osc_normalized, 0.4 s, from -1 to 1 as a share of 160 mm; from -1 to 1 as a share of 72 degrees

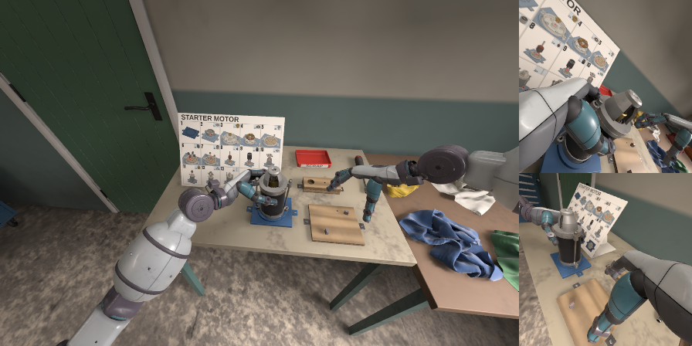R 623 -244 119, -18 25 -95, 83 56 -1, 119, tips 22 -14 152, 34 129 154, 9 130 154. L 643 3 125, 1 -96 -28, -100 -3 5, 77, tips 15 -10 153, 32 -107 155, 8 -109 155. Base. Camera 208 8 611, 72 7 -69, 9 -100 0

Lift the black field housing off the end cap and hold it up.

[0.000, 0.000, 0.000, 0.000, 0.000, 0.000, -1.00, 0.000, 0.000, 0.000, 0.000, 0.000, 0.000, 0.000, 0.000, 0.000, 0.000, 0.005, 0.086, 0.010, 0.025, 0.014, -0.05, 0.000, 0.000, 0.000, 0.000, 0.000, 0.000, 0.000, 0.000, 0.000, 0.000, 0.000, 0.000]
